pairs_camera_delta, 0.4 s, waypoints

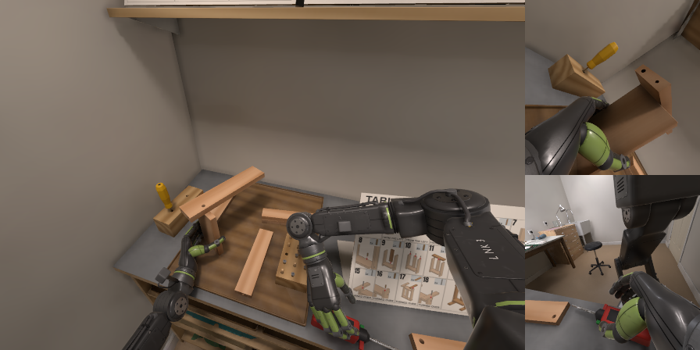R 203 316 483, 66 73 21, -33 53 -78, 52, tips 15 13 124, 21 80 125, 4 81 125, -13 82 121, -28 83 109. L -158 175 677, 74 -49 47, 67 45 -58, 82, tips 15 1 124, 21 -103 125, 4 -89 126, -12 -93 122, -28 -102 104. Base. Head -13 38. Camera 636, 0 -79 -61

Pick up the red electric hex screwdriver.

R: position x=-4 y=+51 z=+34 rotation rx=-0.1 ry=+0.1 rz=-0.1 grip=+1 thumb thumb_x=+0 thumb_y=+0 thumb_z=+0 index index_x=+0 index_y=+1 index_z=+0 middle middle_x=+0 middle_y=+0 middle_z=+0 ring ring_x=+0 ring_y=+0 ring_z=+0 little little_x=+0 little_y=+0 little_z=+0 | L: position x=+0 y=+0 z=+0 rotation rx=+0.0 ry=+0.4 rz=-0.5 grip=-15 thumb thumb_x=-2 thumb_y=-54 thumb_z=-8 index index_x=+0 index_y=+22 index_z=+4 middle middle_x=+0 middle_y=+12 middle_z=-2 ring ring_x=+1 ring_y=+9 ring_z=+0 little little_x=-1 little_y=+9 little_z=+4 | base forward=+0 left=+0 turn_left=+0.0
